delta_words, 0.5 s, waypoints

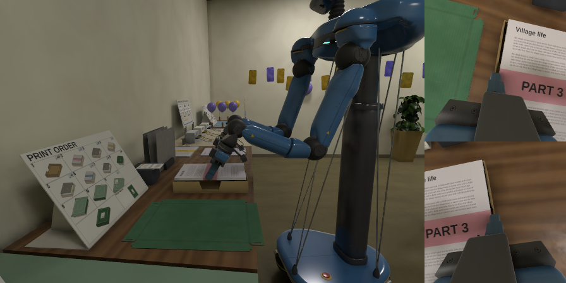R -6 324 1137, -50 86 6, 8 -2 100, 0. L -24 323 912, -51 86 2, 7 1 100, 0. Base. Camera 395, -1 19 98, 100 4 0

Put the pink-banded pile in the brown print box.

R left 2 down 32 near 8 tipnear 2 tipright 4 L left 2 down 34 away 4 tipaway 1 tipright 5 B500500500
